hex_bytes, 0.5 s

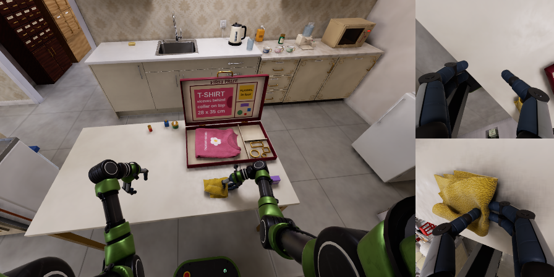R 113 913 419, -45 89 -4, 89 45 8, 12, tips 0 -16 143, 12 14 145, -12 12 145. L -338 754 359, 0 100 0, 57 0 82, 59, tips 0 39 145, 12 -37 146, -12 -37 146. Base. Head -6 49. Camera 937, 0 75 66, 100 0 0

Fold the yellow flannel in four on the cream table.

8008307AF6E17FA80792980079881380087E7FE8008917FA800800800800800800875800800800800800800800800800800800800800800
